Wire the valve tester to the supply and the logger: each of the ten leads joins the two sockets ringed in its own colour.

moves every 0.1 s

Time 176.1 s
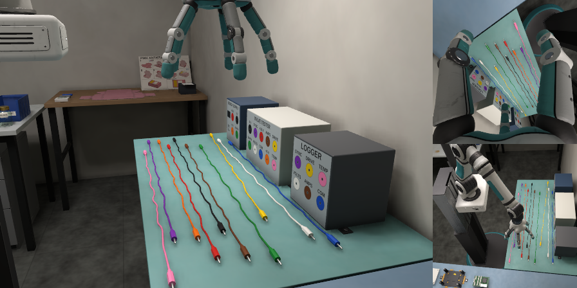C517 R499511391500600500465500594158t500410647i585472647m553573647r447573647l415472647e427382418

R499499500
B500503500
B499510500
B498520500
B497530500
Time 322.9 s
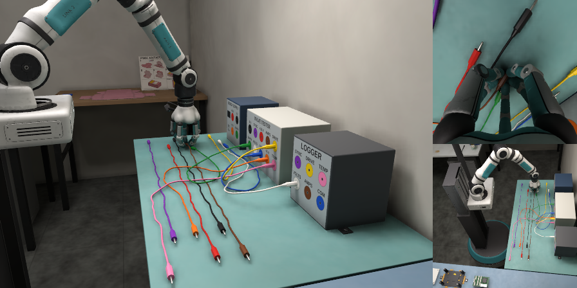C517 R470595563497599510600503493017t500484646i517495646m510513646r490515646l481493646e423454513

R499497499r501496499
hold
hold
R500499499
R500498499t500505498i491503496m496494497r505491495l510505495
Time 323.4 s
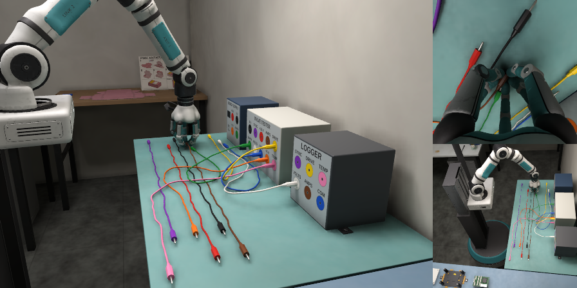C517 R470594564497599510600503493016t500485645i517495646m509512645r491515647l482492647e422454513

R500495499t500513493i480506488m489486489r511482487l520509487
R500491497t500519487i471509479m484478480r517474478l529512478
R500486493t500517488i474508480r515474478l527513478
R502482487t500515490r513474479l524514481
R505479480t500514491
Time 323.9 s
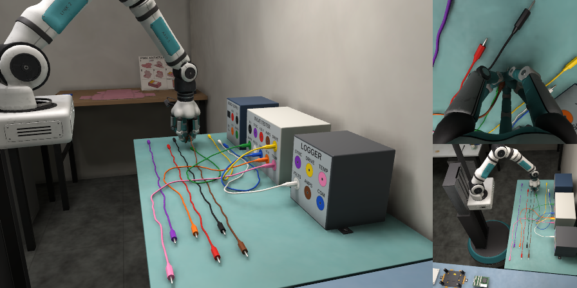C517 R471589561498599510600503493004t500491642i510497642m505506641r496513644l488492643e420450510

R505483479r511474479l523514482
R502491488l523515481
hold
hold
hold
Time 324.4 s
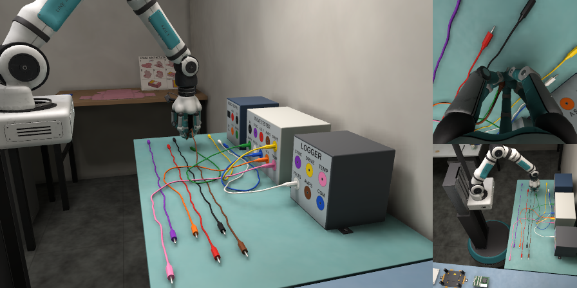C517 R472585556497599510600503493004t500491642i510497642m505506641r496513644l488492644e419447506

Rr511473479l522516481
R501497497500501499500
R503494493501503496500
R506487487503507493500
R511479479505513489500r510472478l522517481
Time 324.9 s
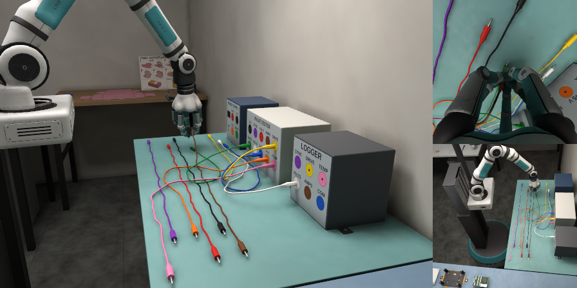C517 R475581552506599513599496485004t500492642i509497642m505507641r496513644l488493644e417445504

R515475473506517487500
R516476469508519486500
R516478467509520487500
R516480467510521489500l521518481
R517483468511522490500
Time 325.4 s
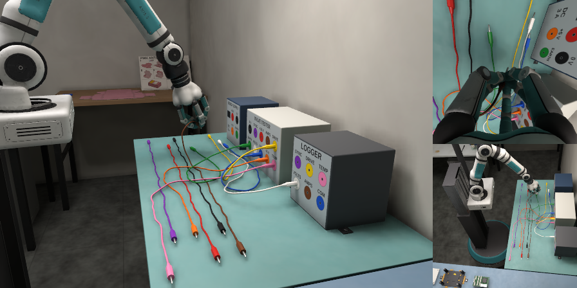C517 R485569536535591521583480448004t500492642i509497642m505507641r496513644l488493644e406435490

R517486468512522491500r509471478l521519481
R516488467512521492500
R517490466512521492500
R519492466513522492500
R520494465513521492500
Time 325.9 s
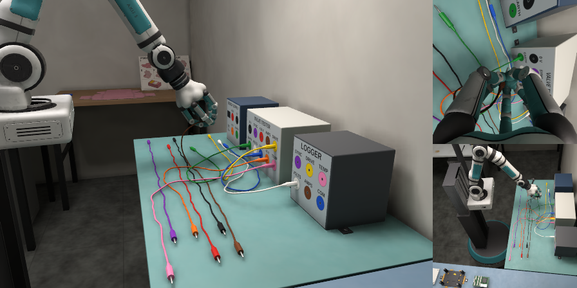C517 R495563519557579522552486416004t500492642i509497642m505507641r496513644l488493644e402432483

R522496465514521492500t501513490r508471478l521520481
R525499464515521492500
R529502464515520491500t500514490
R532505464516518491500
R535509466516516490500
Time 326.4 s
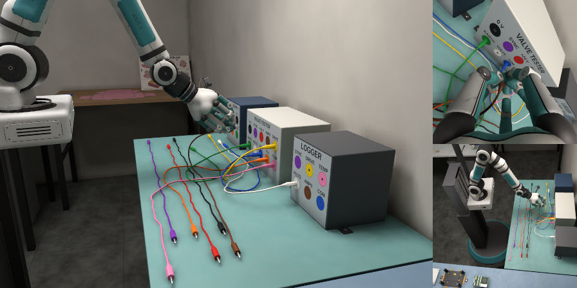C517 R511564500575563519518508402004t500492642i509497642m505507641r495513644l488493644e411436479

R536512469516514490500
R532513475515511492500
R523510484511507494500
R512505491506504496500t500512492i480506485m489484486r507472480l519520484
R504501496t500510493i483506487m490486488r505474482l516519486
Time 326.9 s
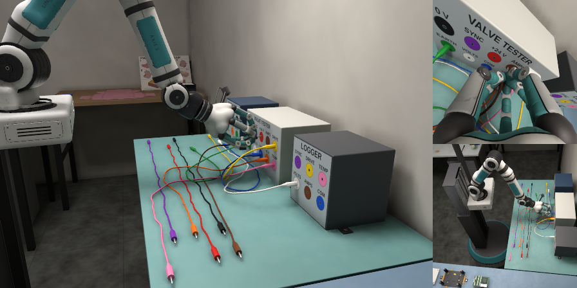C517 R524569491584550519506526404004t500492642i509497642m505507641r495513644l488493644e428445476

Rt500508495i486504490m492489491r503476486l513519488
Rr503476485l515519487
Rr505474483
hold
hold
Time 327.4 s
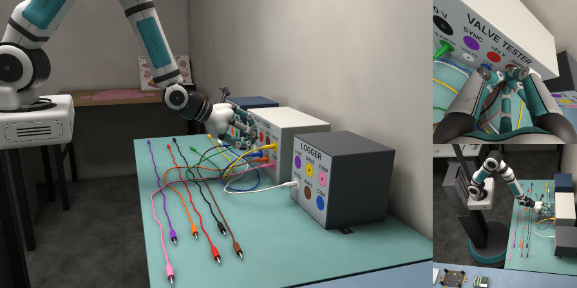C517 R525569491585550518505526404005t500492642i510497643m505507642r495513645l487493644e428445476

R505498496499499507500l515520486
R509498492497499513500r505473482
R509499492497500510500t500509494i484505489m491488490r506472481l517520485
R506503496499500504500t500508495i486505490m492489491r505473482l515520486
R504504498r504474483
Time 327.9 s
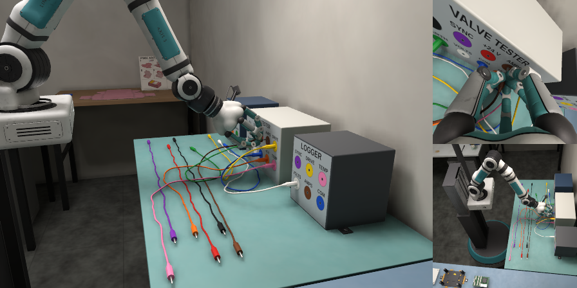C517 R528570488577561517503524403005t500492642i510497643m505507642r495513645l487493644e427444475

R502503498
R501502499r505473482
R501501499t500510493i483505487m491487489r506471480l518521483
R503500500t500512492i480506485m489484486r508469477l521522480
R503498500t500508495i486504490m492489491r504474484l515520486
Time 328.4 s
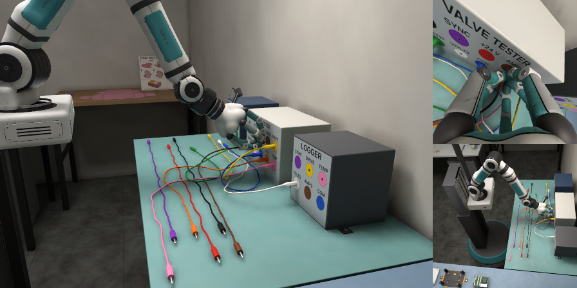C517 R530571488577561517503524403004t500492642i510497642m505507642r495513645l487493644e429446474

R502498501r503475485l512520488
R502498501t500509494i484505489m492488490r504473483l516521485
Rt500511492i481506486m490485487r507470478l520522481
Rt500513491i479506483m489483484r508469476l523523478
Rt500513490i478507482m488482483
Rl521522480
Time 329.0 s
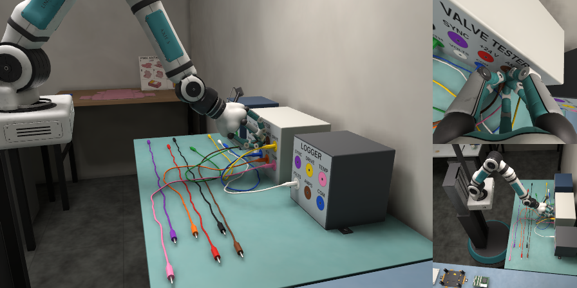C517 R530571488577561517503524403004t500493641i509498642m504507641r495513645l487494644e429446475

R500499500500500498500t500516488i474508478m485479479r513463467l528524472
R500500500502499494500t500519484i470509471m483475472r516461459l532525465
R498500500504499489500t500520484i469509470m482474471r517460458l533525464
R498500500504499486500r515462462l531525465
R498500500504499485500
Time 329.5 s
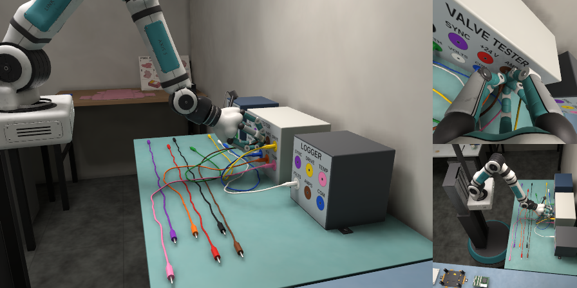C517 R530571488586547521508528404003t500495640i509499642m504508641r495513644l488494644e432449474

R498500500504499485500l530526466
R499500500504499485500l530526467
R499499500504500485500
R500499500503500486500
R501498500501499496500l530526466
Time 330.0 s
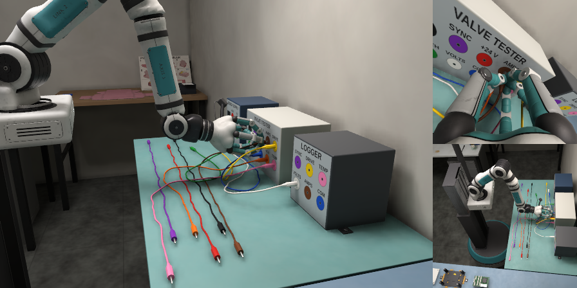C517 R530571488594524523515530406002t500496640i509499642m503507641r495513644l488494644e442458473

R503497501498500507500t500518485i469508470r520466464l535515466
R505497501497500512500
R506497502497500511500
R506499502499500505500r520466465l532517467
R507500502501500498500
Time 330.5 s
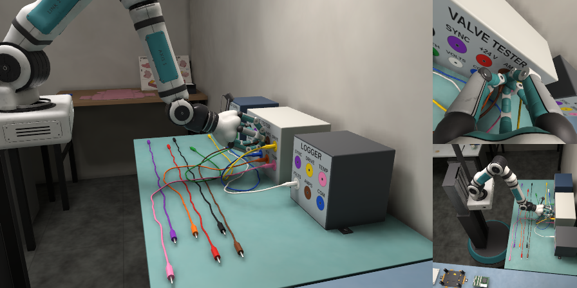C517 R531571489590538522511529405002t500495640i509499642m503507641r495513644l490492643e437453474

R508501502502500493500
R511501502502500491500
R510501502502499493500
R510501502
R512500503
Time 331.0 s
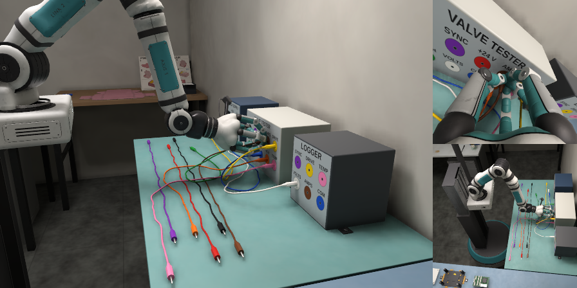C517 R532571489593528523514531406001t500495640i509499642m503507641r495513644l490492643e441457473

R515500504
hold
hold
R507500502
R501499500500500500500
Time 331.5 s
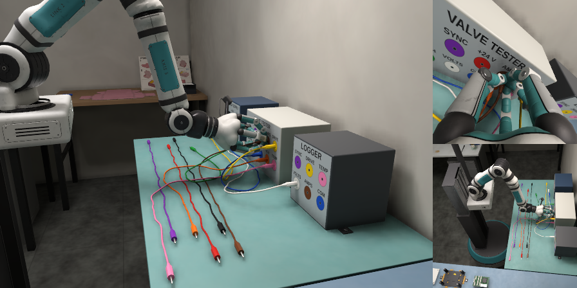C517 R532570489593528523514531406001t500496640i509499642m503507641r495513644l490492643e441457473

R499499500
R498499500
hold
hold
R499499499i469508470l532517468
Rt500510492i477506481m488482483r515474477l524513479
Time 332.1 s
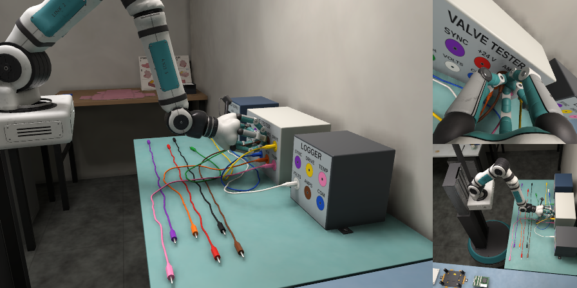C517 R532570489593529523514530406001t500496640i509499642m503507641r495513644l490491643e440456473

R497499499t500494502i497499497m500498498r502491494l505505495
R495498499t500482506i512494504m510511505r493505501l490500502
R490495497t500482506i513495504m511513506r491507502l487499503
R485491495r490506503l490500503
R481486492501501501500r494504502l494502502
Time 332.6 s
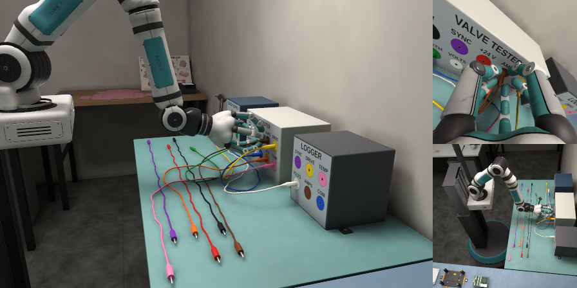C517 R528568487593529523514531406031t500477646i521493646m513518646r486519647l478490646e438454473

R480483489502502502500r498501501
R482484481504505505500r501500500l499502500
R485487471506509508500
R488492462509513511500
R490497457510516514500
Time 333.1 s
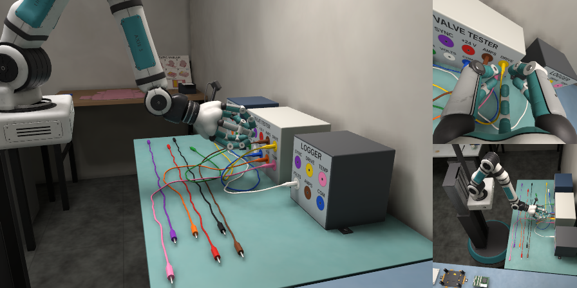C517 R519562473591540512494542409032t500476646i522493646m514519647r486520647l477492647e426443468

R491501455510518515500
R492503455510518515500
R492505456510518515500
R492507456509518515500
R493508458509519515500
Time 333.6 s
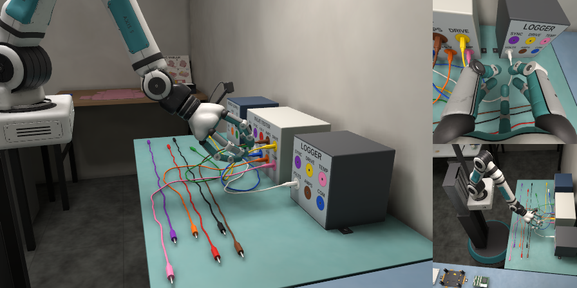C517 R515566448577563493453550427032t500476646i522493646m514519647r486520647l477492647e416438463

R493509459509519515500
R493510460509518515500
R493510460508518515500
R494511460507518516500
R494511462507517517500
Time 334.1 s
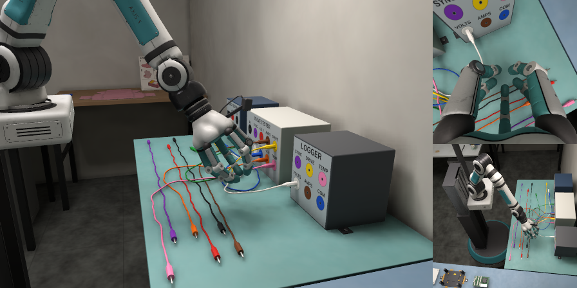C517 R511573426551584483419540457032t500476646i522493646m514519647r486520647l477492647e418440458

R494511464508517517500
R494510465508518516500
R495511468507518516500
R495510471507518516500
R496509475507517515500
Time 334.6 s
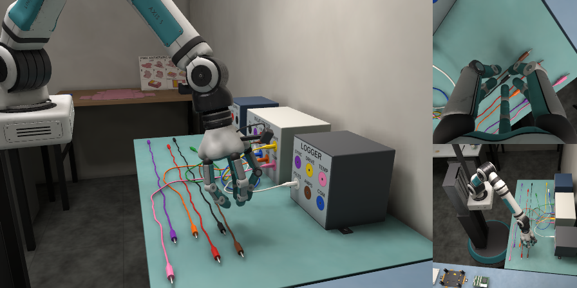C517 R508579409518597485402517492032t500476646i522493646m514519647r486520647l477492647e427448449

R497508479506515513500
R497506485504511510500
R497503491503507506500
R498500496501503503500
R499499499
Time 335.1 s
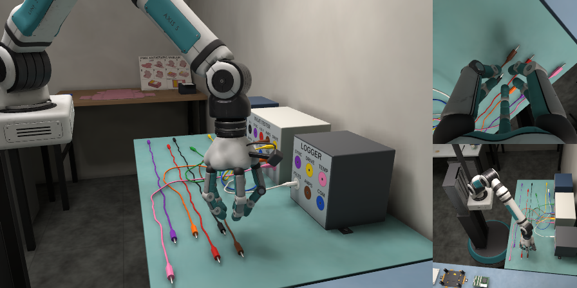C517 R507582403502599490400503508032t500476646i522493646m514519647r486520647l477492647e433455444

hold
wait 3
R499499501
R499499502
hold
hold
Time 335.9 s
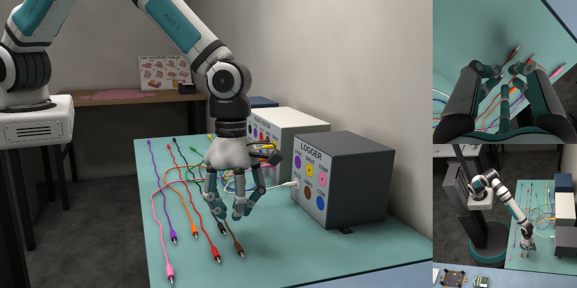C517 R507582404502599490400503507032t500476646i522493646m514519647r486520647l477492647e433455444

hold
R500504496
R501510490500501500500
R503517483
R505521479501501499500
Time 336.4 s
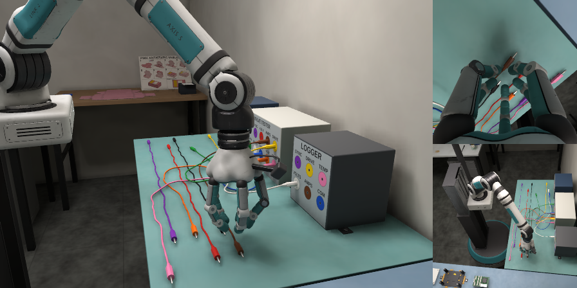C517 R508588398502599490400503508032t500476646i522493646m514519647r486520647l477492647e436459441

R504520483
R502515489
R500510495
R499507499
R499504500
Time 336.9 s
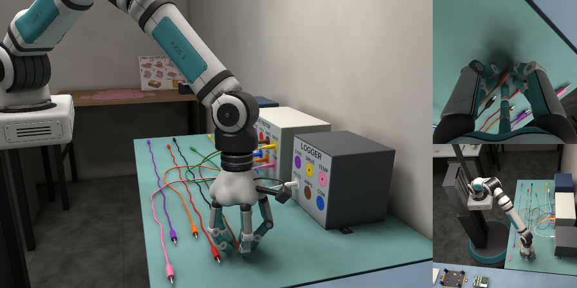C517 R509595394503600491400503509032t500476646i523493646m514519647r486520647l477492647e439466437

R499503500t500501500i499500500m499499500r501498499l502501500
R499502499t500504500i496501500m497496500r503495499l505502500
R499500498t500504500
R499500498t500504500i497501501m497496500r503496500l505502500
R499500498500501500500t500504500i497501501m497496500r500501500l501500500
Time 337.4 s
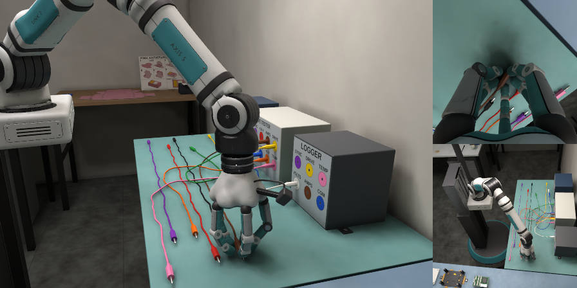C517 R509595393503599490400504509024t500481646i519494646m511515647r488517647l480494648e439467436

Rt500504500i496501501
R499500500500500500500t500501500i500499500m499499499r501498499l503501498
R499498501t500500499i499500499m498498498r503495498l506502498
R499496501
R499495500m499499499l504502498
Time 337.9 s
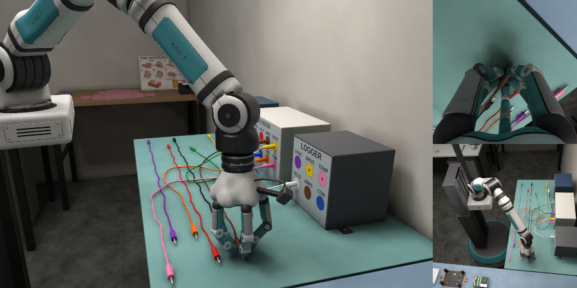C517 R510594393503599490400504509019t500483645i518494646m508512645r489517646l483493647e439466436

hold
hold
hold
R499496501
R499493501t500505498i491503495m496493496r506490495l510505495
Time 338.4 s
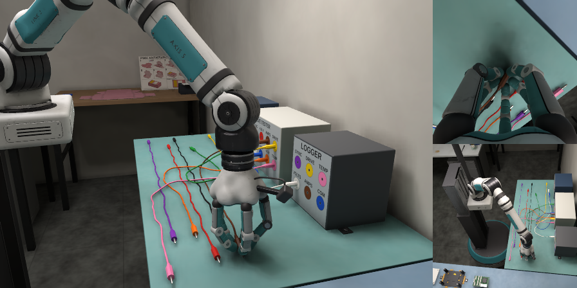C517 R509593393503599490400504509018t500483645i518494646m508512645r490517646l483493646e439466436

R498487504t500513493i480507488m489485489r512481487l521508487
R497483509t500520487i471510478m484478479r518473477l530511477
R495480517r515476480l527512478
R494481522t500513492i478507484m487484486r511481485l524512482
R495487516t500508495i484506488m490489491r507486490l518511487
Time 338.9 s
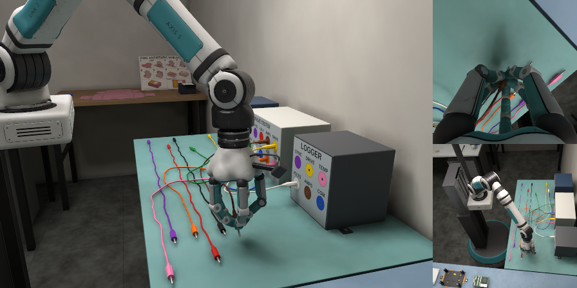C517 R508585400503599490400504509006t500488643i513495644m506506642r495512643l488493644e435459441

Rm490490491
hold
Ri483506488r507485490
hold
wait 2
R500495502498497499500
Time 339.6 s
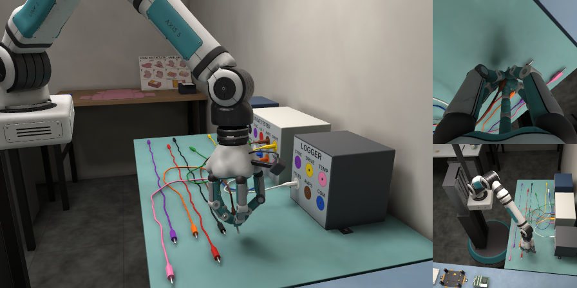C517 R508585400503599490400504509007t500488643i513495644m506507642r494512643l488493644e435458442

R502491504496494498500
R503485507493489496500
R504481508491483494500
R505478510489480493500
R506478511489479492500
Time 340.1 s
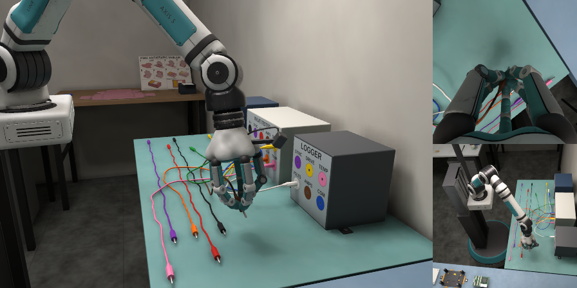C517 R510577403515597479402511484007t500488643i513495644m506507642r494512643l488493644e430450448

R506480512489478492500
R506482513490478491500t500510494i481507486m489488489l520512485
R507484514491479490500t500509495i483506488m489490491r506485491l518511487
R509486516492479488500t500511493i480507485m488487488r508483488l521512484
R512490518494480486500t500510494i481506486m489489489r507484489l520511485
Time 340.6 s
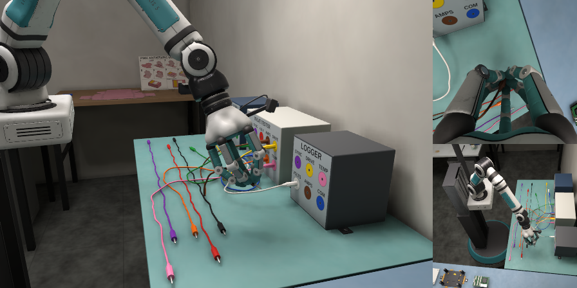C517 R516567411542587473420521444007t500488643i513495644m506507642r494512644l487493645e421442454

R513494520496480484500t500511493i480507485m488487488r508483488l521512484
R516501522497480484500t500513492i477508482m486485486r510480486l524513481
R517508522497480484500t500515490i475509479m485483483r512478483l526514478
R518514521495479486500
R519517518494478488500r511478483
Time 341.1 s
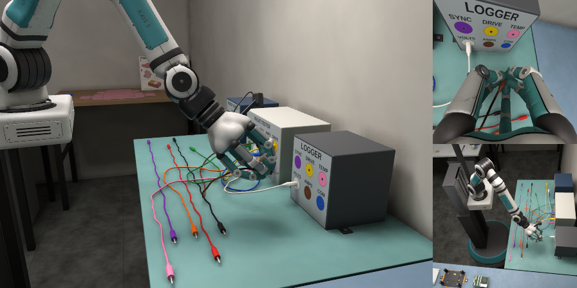C517 R526569422572569489455533417006t500489643i512496644m506507642r494512643l488493644e424444452

R520520516494478489500
R519522515494478489500
R519524513495478490500
R518523511496480490500
R514518508497485492500
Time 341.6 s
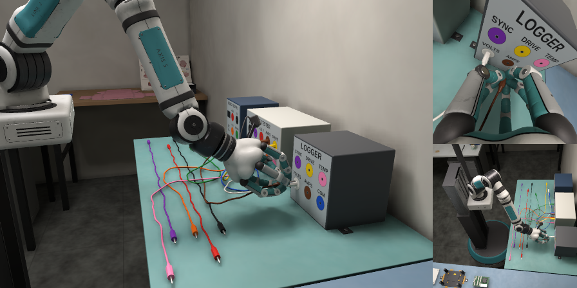C517 R537580431583554514498528404006t500489643i512496644m506507642r494512643l488493644e437459444

R508511505499491495500
R503504502500496497500t500512492i477508482m486486486r509481487l523513481
R500501501500499499500t500508495i482506487m489490491r505486491l518512486
hold
Rr506485491
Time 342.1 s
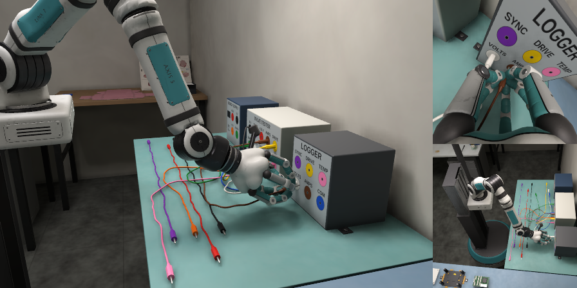C517 R540584433584550521508527404007t500489643i512496644m506507642r494512644l487493644e440464441

hold
hold
R504497496498499508500
R509497491496499514500
R509499492497500510500i481506486m488489490r507483490l520512485
R505503496499500504500i482506487m489490491r506485491l519512486
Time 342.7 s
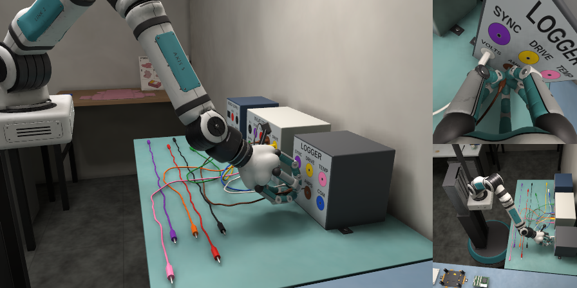C517 R543584430577561520505525403007t500489643i512496644m506507642r494512644l487493645e440463443

R503503498
R502502499
R501502500
R501501500
R502499501t500510494i479507484m488487488r508482488l522513483
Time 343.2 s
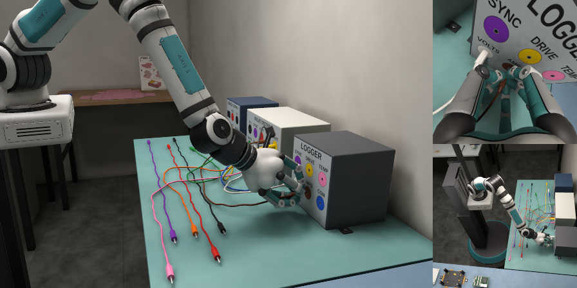C517 R544586430576562520505525403007t500489643i512496644m506507642r494512644l487493645e441465442

R502498502t500507496i482506487m489490491r506484491l519512486
R502497502
R502497501t500508494i481506485m489488489r507483489l520513484
Rt500511493i478507482m487486487r509481486l523514481
Rt500513492i476508480m486484485r511478484l526515479
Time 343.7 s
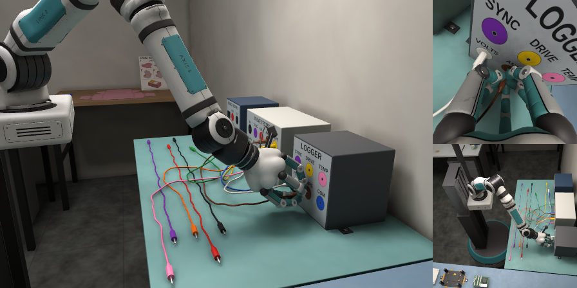C517 R545586430576562519505525403007t500489642i512496644m505508642r494512644l487494644e441465442

R501498501t500513491i475508478m485483483r512478482l527515477
Rr512478483
R501498501500500499500t500516488i471509473m483479478r514474478l531516472
R499499501502500494500t500520485i467511467m480475472r517470472l535518465
R498500500503500488500t500520484i466511465m480475471r518470470l535518464
R498500500504500485500
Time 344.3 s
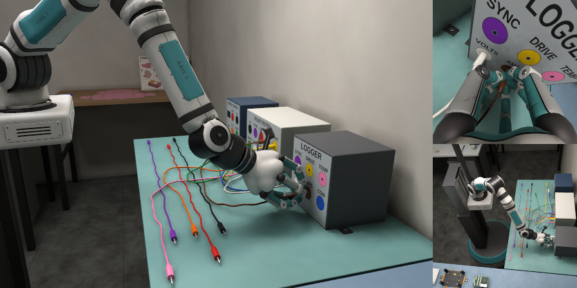C517 R545586430581555521507526404006t500490642i511496644m505508642r494512643l488494644e442467441

R498499500504500484500r517470471
R498498500504500484500
R498497500504500484500
R499498500504500484500
R500500501503500486500t500519486i471510471m480475471r516469470l535517464
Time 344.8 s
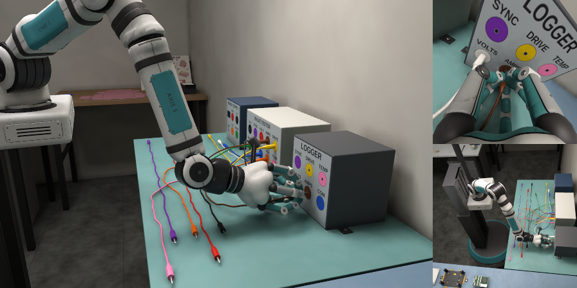C517 R545586430593529524514530406005t500491641i508497642m505507641r495512643l488494644e446477436

R501497501500500496500
R503495502498499507500
R505495502497499512500
R506496502497500511500
R506497503499500504500
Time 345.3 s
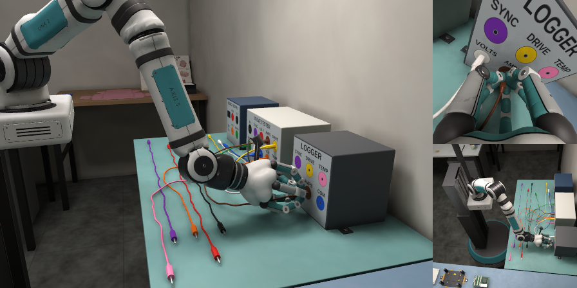C517 R546586430590538523512529405005t500491641i509497642m505507641r495512643l488494643e445473438

R505499502501500497500
R508500502502500493500
R510500503502500491500
R511499503501500493500t500520484m481473470r518470468l535514467
R512498503
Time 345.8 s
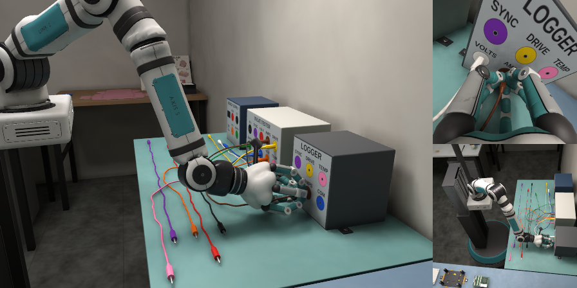C517 R547586430593530524515530406005t500491641i508497641m505507641r495512643l488494643e447478436

R514498504
R516498504
R512499503
Rm481474472r518471470
hold
hold
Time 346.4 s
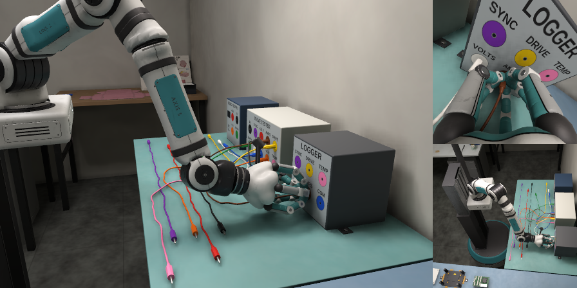C517 R548586431593529524515530406004t500491641i508497641m505507641r495511642l489493643e447478437

R506499502
R501499500500500500500
R499499500
R499499500
R499499500
hold
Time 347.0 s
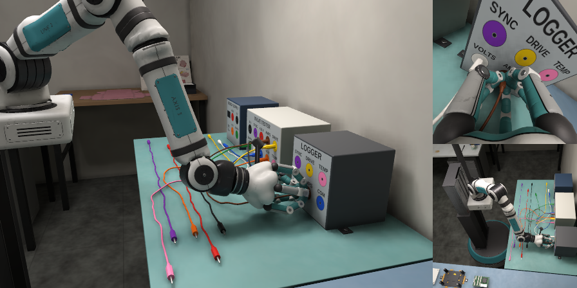C517 R548586431593529524515530406004t500490641i508497641m505507641r495511642l489493643e447477437

hold
Rt500511493i484506487m489485487r510483487l519509486
Rt500500499i499500500m500499500r500499500l501500500
R497498500t500499500i501500500m500501500r500501500l499500500
R495497499
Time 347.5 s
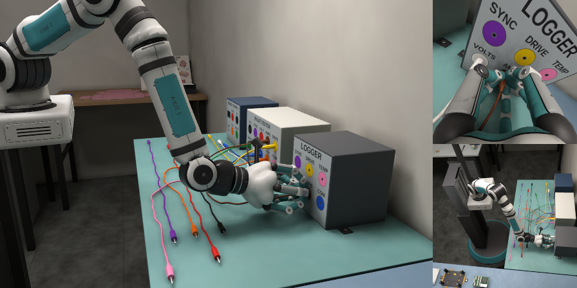C517 R547585431593529524515530406009t500488642i511496643m506508642r494514644l486492645e447477437

R490494498t500500499m500500499r500500499
R484490497i499500499l501501499
R478485499499500501500t500498500i501500499m501501500r500500499l500500498
R474482503498500502500t500499500m501501500l500501498
R472483515495499504500t500495502i506498501m504506502r497502501l495500500
